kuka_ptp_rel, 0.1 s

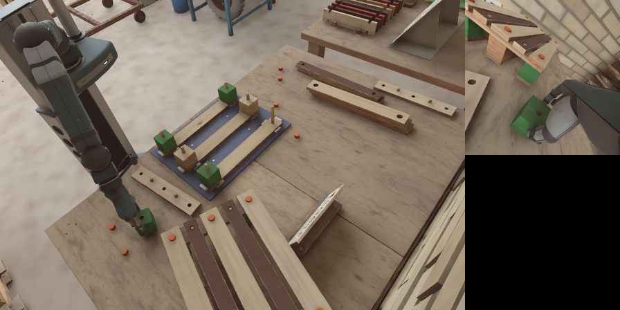R joints 35 59 78 5 8, 639 -388 912, 6 6 -100, 75 -66 0, 32, tips 15 14 124, 16 79 126, 6 44 65. Torso joints 729. Base. Camera 1182 -612 1738, -36 52 -77, 89 43 -12

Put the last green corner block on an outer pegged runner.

PTP_REL {A1 0.19, A2 -3.08, A3 3.81, A4 -0.72, A5 0.05}
GRIP(17.7)
